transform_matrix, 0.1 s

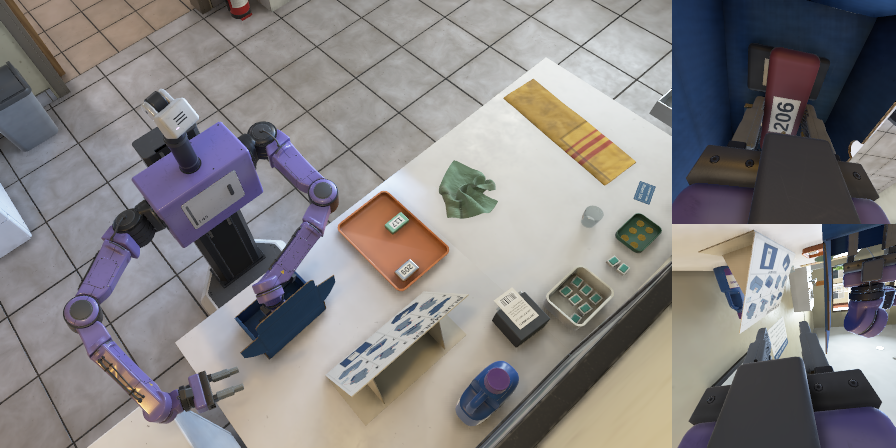R 616 -265 183, 29 94 -17, -96 29 -1, 39. L 485 -47 37, 0 0 -100, -100 -5 0, 49. Base. Camera 1125 -176 1637, -42 26 -87, 63 77 -8
right matrix: -0.045 -0.956 0.289 0.616 -0.165 0.293 0.942 -0.265 -0.985 -0.005 -0.171 0.183; gripper: 0.039
left matrix: 0.052 -0.999 0.001 0.485 -0.999 -0.052 0.005 -0.047 -0.005 -0.001 -1.000 0.037; gripper: 0.049
base: 0.000 0.000 0.000

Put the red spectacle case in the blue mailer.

right matrix: -0.045 -0.956 0.289 0.616 -0.165 0.293 0.942 -0.266 -0.985 -0.005 -0.171 0.183
left matrix: 0.053 -0.999 -0.001 0.485 -0.999 -0.053 0.007 -0.047 -0.007 0.001 -1.000 0.034; gripper: 0.062
